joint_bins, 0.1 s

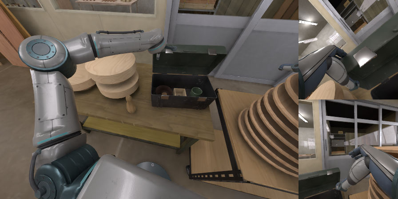R joints 142 94 84 131 -92 -61 96, 486 -251 530, 68 52 -51, 72 -40 56, 93, tips 15 -10 122, 21 103 119, 4 105 123, -13 105 119, -28 102 98. L joints 131 36 55 90 41 65 -118, 716 178 350, 45 11 -89, -87 -19 -46, 87, tips 15 3 122, 21 -99 121, 4 -99 123, -13 -99 120, -28 -97 101. Torso joints 762. Camera 121 25 644, 58 21 -79, 34 -94 0

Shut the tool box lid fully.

128 128 128 127 129 128 128 255 128 128 128 128 128 128 128 128 128 128 128 128 128 128 128 135 130 120 154 101 146 151 255 128 129 128 128 126 128 128 126 128 128 126 128 128 127 128 127
